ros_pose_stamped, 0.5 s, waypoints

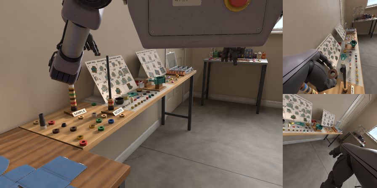R 465 -290 305, 0 0 -100, 100 0 0, 96, tips 15 -12 123, 26 105 124, 5 106 125, -16 106 122, -40 102 103. L 589 357 344, 3 -38 -93, -98 -18 4, 15, tips 15 -25 124, 22 -67 126, 5 -44 67, -12 -41 59, -27 -39 54. Base. Camera -470 116 445, 95 1 -30, 0 -100 -2
right_pose: {position: {x: 0.4651, y: -0.2898, z: 0.3049}, orientation: {x: 0.707, y: 0.707, z: 0.000, w: 0.000}}
right_gripper: {position: 0.0960}
right_thumb: {thumb_x: 0.0150, thumb_y: -0.0120, thumb_z: 0.1231}
right_index: {index_x: 0.0259, index_y: 0.1054, index_z: 0.1244}
right_middle: {middle_x: 0.0050, middle_y: 0.1063, middle_z: 0.1253}
right_ring: {ring_x: -0.0161, ring_y: 0.1062, ring_z: 0.1217}
right_little: {little_x: -0.0397, little_y: 0.1020, little_z: 0.1032}
left_pose: {position: {x: 0.5888, y: 0.3570, z: 0.3440}, orientation: {x: 0.756, y: -0.625, z: 0.136, w: 0.137}}
left_gripper: {position: 0.0147}
left_thumb: {thumb_x: 0.0147, thumb_y: -0.0253, thumb_z: 0.1241}
left_index: {index_x: 0.0222, index_y: -0.0665, index_z: 0.1256}
left_middle: {middle_x: 0.0050, middle_y: -0.0435, middle_z: 0.0671}
left_ring: {ring_x: -0.0115, ring_y: -0.0411, ring_z: 0.0593}
left_little: {little_x: -0.0274, little_y: -0.0388, little_z: 0.0541}
base: {forward: 0.0000, left: 0.0000, turn_left: 0.000}

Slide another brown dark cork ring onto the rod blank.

right_pose: {position: {x: 0.4646, y: -0.2899, z: 0.3048}, orientation: {x: 0.707, y: 0.707, z: 0.000, w: 0.000}}
left_pose: {position: {x: 0.6133, y: 0.3108, z: 0.3448}, orientation: {x: 0.756, y: -0.626, z: 0.134, w: 0.136}}
left_gripper: {position: 0.0000}
left_thumb: {thumb_x: 0.0162, thumb_y: -0.0305, thumb_z: 0.1239}
left_index: {index_x: 0.0222, index_y: -0.0627, index_z: 0.1249}
left_middle: {middle_x: 0.0050, middle_y: -0.0437, middle_z: 0.0667}
left_ring: {ring_x: -0.0117, ring_y: -0.0418, ring_z: 0.0585}
left_little: {little_x: -0.0276, little_y: -0.0397, little_z: 0.0527}
base: {forward: 0.0004, left: 0.0002, turn_left: 0.001}
